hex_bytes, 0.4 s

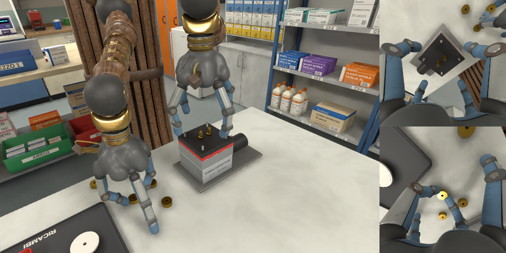R -172 454 411, 0 100 0, 81 0 59, 21, tips 0 -21 178, 116 0 177, 1 20 178, -116 0 177. L 20 299 525, 0 100 0, -81 0 -58, 137, tips 0 78 179, 78 0 179, 0 -78 179, -77 0 179. Camera 472, -3 52 85, 100 5 0

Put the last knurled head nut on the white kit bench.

7F37F68038008007FFF7C80080080080080080080080080080080080080B7FE8018008007FF4D5800800800800800800800800800800800800
